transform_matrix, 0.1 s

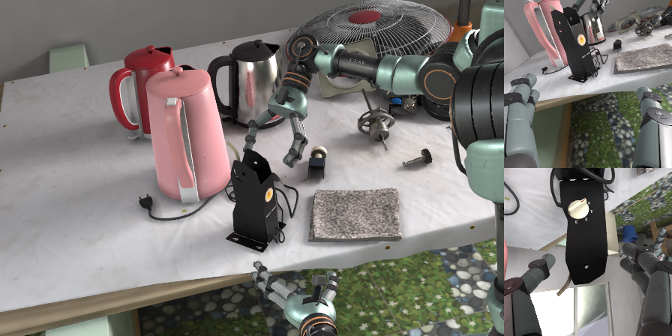R 602 -94 185, 3 77 -64, -100 4 0, 88, tips 0 -53 145, 12 52 147, -12 52 147. L 422 129 95, 67 -73 -15, -73 -60 -32, 126, tips 0 75 145, 12 -74 147, -12 -74 147. Camera -48 902 1004, 47 -66 -58, -85 -52 -9
right matrix: -0.020 -0.999 0.031 0.602 -0.640 0.036 0.767 -0.094 -0.768 -0.004 -0.641 0.185; gripper: 0.088; thumb: 0.000 -0.053 0.145; index: 0.012 0.052 0.147; middle: -0.012 0.052 0.147
left matrix: -0.143 -0.731 0.668 0.422 -0.319 -0.605 -0.730 0.129 0.937 -0.317 -0.146 0.095; gripper: 0.126; thumb: 0.000 0.075 0.145; index: 0.012 -0.074 0.147; middle: -0.012 -0.074 0.147

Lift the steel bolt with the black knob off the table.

right matrix: -0.020 -0.999 0.030 0.601 -0.640 0.036 0.767 -0.094 -0.768 -0.004 -0.641 0.185; index: 0.012 0.053 0.147
left matrix: -0.094 -0.738 0.669 0.421 -0.209 -0.642 -0.738 0.100 0.973 -0.209 -0.094 0.098
